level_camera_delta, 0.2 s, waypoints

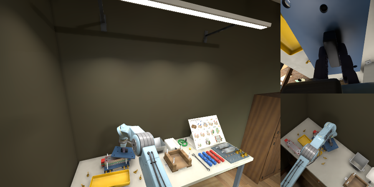R -138 644 683, 0 100 0, 10 0 100, 17. Base. Camera 772, 0 21 98, 100 0 0

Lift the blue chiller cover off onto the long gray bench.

R548499510500534500483 B500500500
